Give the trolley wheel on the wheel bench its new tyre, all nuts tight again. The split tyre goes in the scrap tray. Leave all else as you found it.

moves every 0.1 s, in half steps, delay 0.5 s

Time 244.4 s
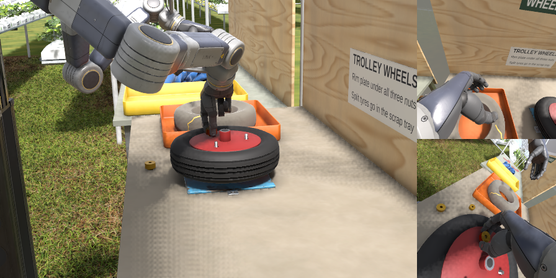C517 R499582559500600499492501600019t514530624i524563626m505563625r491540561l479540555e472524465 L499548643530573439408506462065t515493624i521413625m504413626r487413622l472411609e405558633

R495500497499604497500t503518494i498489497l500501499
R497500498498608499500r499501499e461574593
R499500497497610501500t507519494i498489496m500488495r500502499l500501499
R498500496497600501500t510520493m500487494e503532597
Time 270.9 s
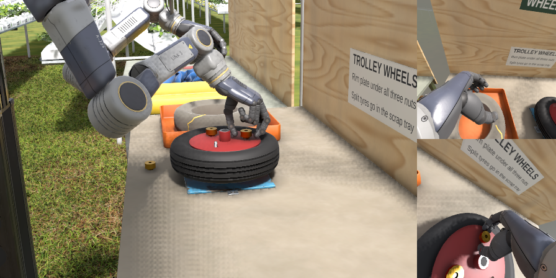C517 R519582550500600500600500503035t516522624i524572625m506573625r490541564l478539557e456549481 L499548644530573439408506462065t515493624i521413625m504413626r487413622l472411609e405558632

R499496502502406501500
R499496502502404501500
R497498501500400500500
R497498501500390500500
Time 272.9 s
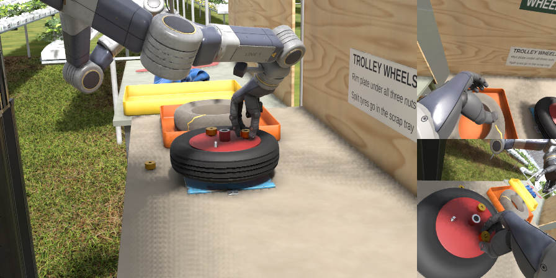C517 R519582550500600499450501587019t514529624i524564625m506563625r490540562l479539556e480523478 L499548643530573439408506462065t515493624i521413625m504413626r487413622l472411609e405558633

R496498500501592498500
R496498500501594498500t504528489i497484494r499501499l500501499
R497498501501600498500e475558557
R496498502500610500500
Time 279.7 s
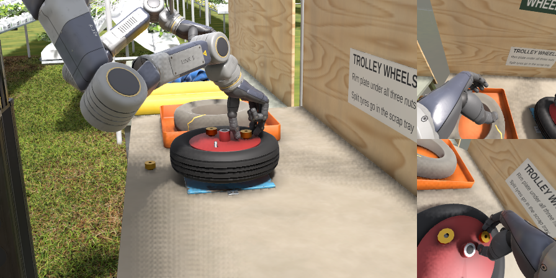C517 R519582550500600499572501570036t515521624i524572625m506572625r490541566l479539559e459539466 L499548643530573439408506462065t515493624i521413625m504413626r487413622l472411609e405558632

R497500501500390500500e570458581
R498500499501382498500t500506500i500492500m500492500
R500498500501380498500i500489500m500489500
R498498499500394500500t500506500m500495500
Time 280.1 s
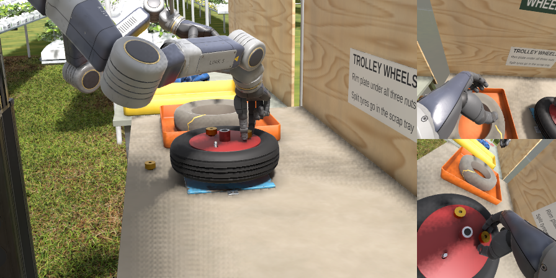C517 R519582550500600499511500599036t515521625i524572625m506572625r490541566l479539560e469529465 L499548643530573439408506462065t515493624i521413625m504413626r487413622l472411609e405558632

R498500499500420500500t500505500i499500500m500495500e528464591
R498500496498464499500t500502500i500502500m500499500
R499498495498514499500t501511497i499493498m500494498r500500499l500500499
R499500495500560500500t502521493i499487497m499491496r500500497l501500497
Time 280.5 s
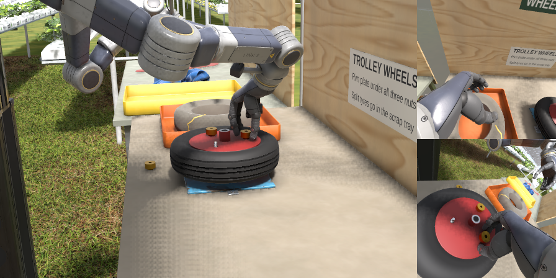C517 R519582550500600499445501583036t515521625i524572625m506572625r490541566l479539560e483521482 L499548643530573439408506462065t515493624i521413625m504413626r487413622l472411609e405558632

R498500496500594500500t501514496i499491498m500493497e467536403
R498498496500614500500t502516495i499491498m499492497r500500497
R497498498503620499500t503519494i498489497m500490496r500500497l501501497e435546390
R497496498503616499500t504522492i498488496m499489495
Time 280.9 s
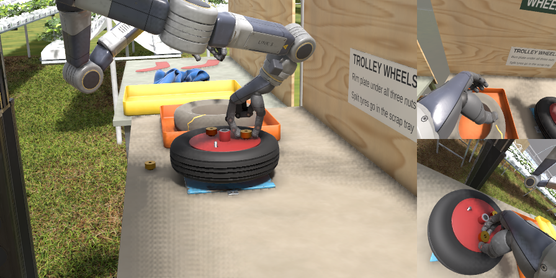C517 R519582550501600500404500529023t515527625i523566626m506564626r490541566l479539560e489514499 L499548644530573439408506462065t515493624i521413625m504413626r487413622l472411609e405558632

R497496501503608499500t505525491i497487496m500487495r500500497
R497496501501600498500t506527490i497485495m499486494r500501497l500500498e447522448
R498496499501592498500t506529488m500486493l500500498
R498496499502588501500i498484494r500501497l500500498
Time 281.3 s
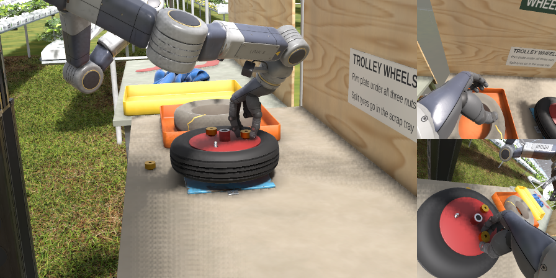C517 R519582550500600499439501579020t513529624i524564626m506564625r490540563l479539557e482521481 L499548643530573439408506462065t515493624i521413625m504413626r487413622l472411609e405558633

R498498499502586501500l500501498
R496498500501588498500
R496498500501592498500m499486494r500501499
R496498500500600500500
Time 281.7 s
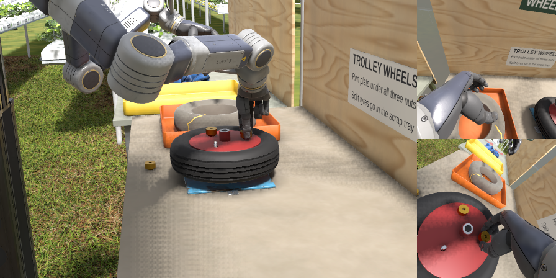C517 R519582550500600499515501599019t514529624i524564626m506563625r490541560l479540554e469528465 L499548643530573439408506462065t515493624i521413625m504413626r487413622l472411609e405558633

R495498501500610500500e496552586
R496500502498618499500
R496500502498620499500t505526490i496486495m499486494r499501499l500501500e537512606
R496500502500604500500t503513496i498493498m499494497
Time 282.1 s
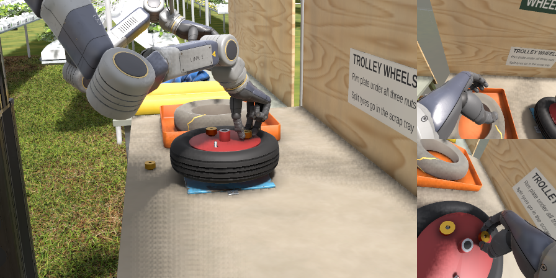C517 R519582550499600500566500575018t515530624i525563625m507563625r490541557l479540552e461536464 L499548643530573439408506462065t515493624i521413625m504413626r487413622l472411609e405558632

R496500502500578500500t501500500i501500500m500501500r500499500l500499500
R497498501499532502500t500499500i501502500m500502500r501499500l500499500
R497498501497482501500t501498500i501503500m501503500
R497498498499436502500t501497500i500504500m500503500e482504445
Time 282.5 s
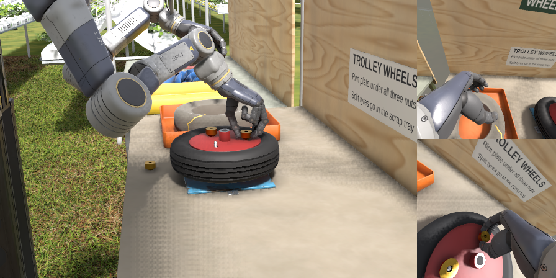C517 R519582550500600501600500495018t514529624i525563625m507563625r490542556l479541551e459547481 L499548643530573439408506462065t515493624i521413625m504413626r487413622l472411609e405558633

R496500495499402502500t501493500i500507500m500507500r500499502l501500502e468502413
R498500496500386500500t501494500i499506500m500507500r499499506l501499505e466490401
R499498497500380500500t501496500m500504500r499499505
R499498497500386500500l500499503e501454412
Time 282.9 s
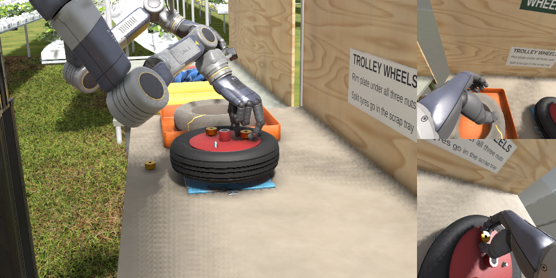C517 R519582550501600501582500443022t513528624i525565625m506565625r490542556l478541551e464547495 L499548644530573439408506462065t515493624i521413625m504413626r487413622l472411609e405558633

R499498497503396499500i499500500r500500502l500500502
R501498498502404501500r500500502
R500496500500410500500r500500502l500500502
R500496500500414500500r500500502
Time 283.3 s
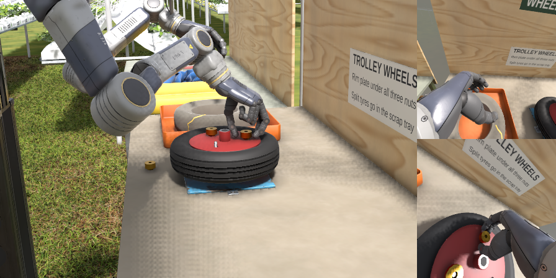C517 R519582550500600500600500505033t515523624i525571625m507571625r491541558l479540553e458547479 L499548644530573439408506462065t515493624i521413625m504413626r487413622l472411609e405558633

R500498500502414501500r500500502l500500502
R499498502502410501500r500500502
R497498501500404500500r500500502
R497498501500396500500
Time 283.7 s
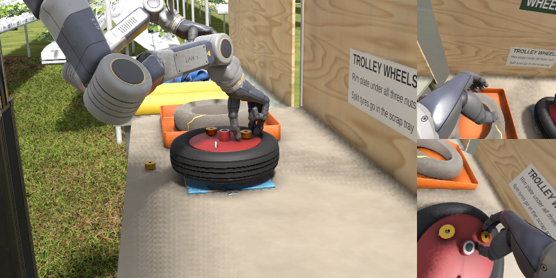C517 R519582550500600499566500575036t515521624i524572625m507573625r490541563l478539557e462535463 L499548643530573439408506462065t515493624i521413625m504413626r487413622l472411609e405558633

R499498502500386500500t500502500i500498500m500498500e567460591
R499498502500382500500t500510500i500490500m500489500
R500498500500382500500t500505500i500497500m500497500
R498500499500402500500t500500501i500499500m500499500
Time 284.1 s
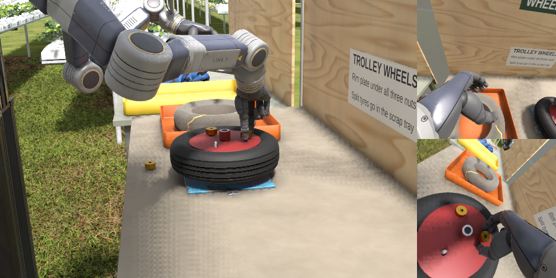C517 R519582550500600499507501600036t515521624i524572625m507573625r490541565l478539559e471526465 L499548643530573439408506462065t515493624i521413625m504413626r487413622l472411609e405558633

R498500496500430500500t500503501i500499500m500499500e520472579
R496500495500478500500t500507499i500494499m500495499r500500499
R498498496500528500500t502520494i499488497m499489496r500500497l501500498
R498500496500572500500t503529488i498484495m499485494
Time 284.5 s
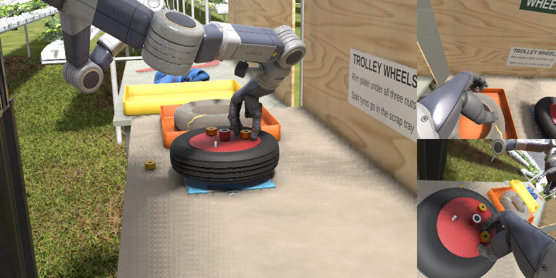C517 R519582550501600499431501572031t515523624i524569625m507570625r490540566l478539559e484519484 L499548643530573439408506462065t515493624i521413625m504413626r487413622l472411609e405558633

R498498496498602499500t504530488i497485495r500500497l501501497e464532392
R496496495501618498500i497484494m500487495r500500497
R495496497501620498500t506528489i497483495l501500498e433542390
R496496500502612501500r500500497l500500498
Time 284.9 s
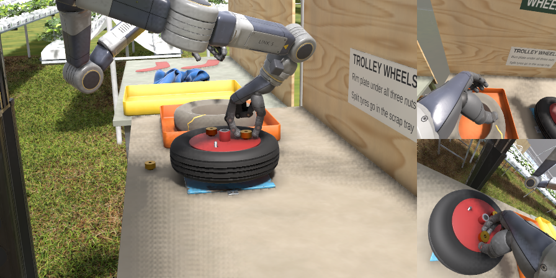C517 R519582550500600500405500530023t515527625i524566626m507566625r490540566l478539559e489514499 L499548644530573439408506462065t515493624i521413625m504413626r487413622l472411609e405558632

R496496500503604499500l500500498e444524434
R496496500501598498500e443534455
R496496500500592500500r500501497l500501498
R496496500502590501500t506527489i498484494m499488495l500501498e456542492
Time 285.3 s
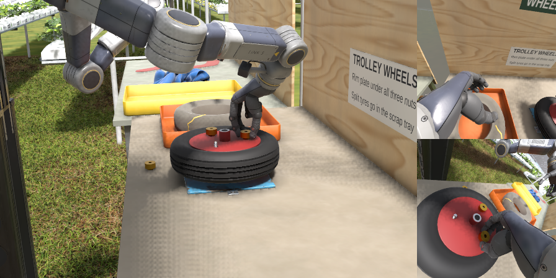C517 R520582550500600499436501576018t513530624i524565625m506563624r490540563l479540557e482521479 L499548643530573439408506462065t515493624i521413625m504413626r487413622l472411609e405558633

R496498500501590498500t506526490
R495498501501594498500i497485495m499489496r500501498l500501498
R495498501501598498500
R493498503501608498500t507526490
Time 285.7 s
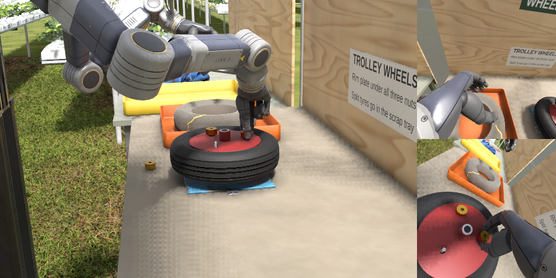C517 R520582550500600499520501598019t513530624i524564626m507562624r490540560l479540554e468528464 L499548643530573439408506462065t515493624i521413625m504413626r487413622l472411609e405558632

R495498504500616500500i497484494m499489495r499501499e505542594
R495500504500620500500
R497500505498616499500e540502601
R498500503498592499500t506528489r500501500
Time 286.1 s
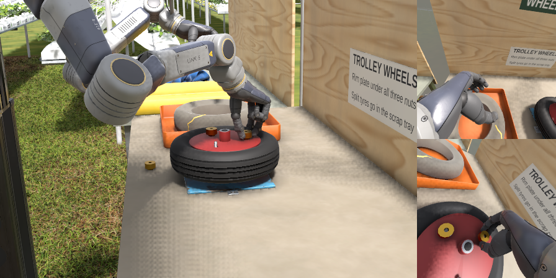C517 R519582549500600500577501563018t514530624i525564625m506562624r490541557l478541552e459539466 L499548643530573439408506462065t515493624i521413625m504413626r487413622l472411609e405558633

R499500502499564497500t506529488i498483494m500489495
R497500501499534497500
Rt508529488m500488495
Rt509528489i497483494
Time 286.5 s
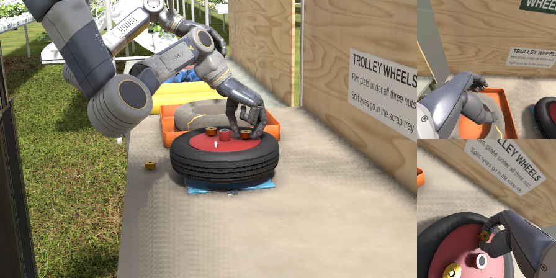C517 R519582549499600501599501485018t515529624i523564625m505562624r490542556l478542551e459548484 L499548643530573439408506462065t515493624i521413625m504413626r487413622l472411609e405558633

hold
R500498500500498500500t507520493i498488496m500491496
R500498500502494501500t502506498i499496499m500497499
R500500500502486501500t500499500i500501500m500501500
